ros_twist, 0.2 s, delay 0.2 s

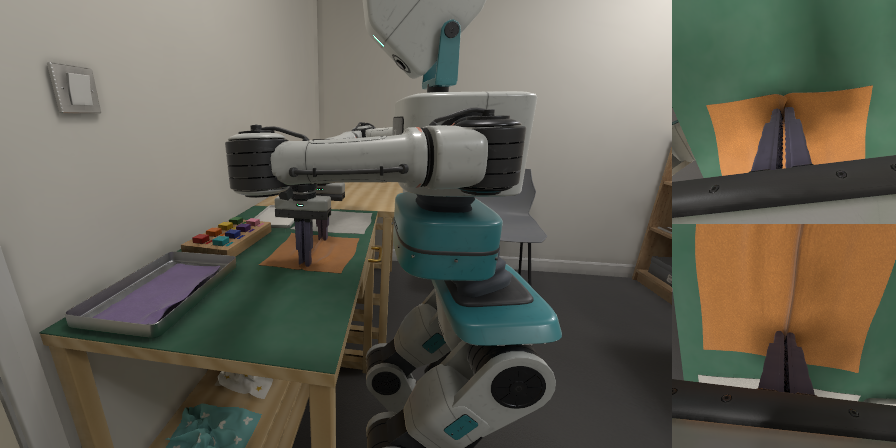R 332 -233 13, 0 -1 -100, 99 -13 0, 2. L 356 -47 13, 0 0 -100, 99 -13 0, 5. Base. Camera 213 710 357, 8 -95 -31, -100 -8 -1

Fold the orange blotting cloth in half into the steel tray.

right_twist: {linear: {x: -0.001, y: 0.001, z: 0.030}, angular: {x: 0.00, y: 0.00, z: 0.00}}
right_gripper: {position: 0.000}
left_twist: {linear: {x: 0.000, y: 0.000, z: 0.025}, angular: {x: 0.00, y: 0.00, z: 0.00}}
left_gripper: {position: 0.000}
cmd_vel: {linear: {x: 0.000, y: 0.000}, angular: {z: 0.00}}
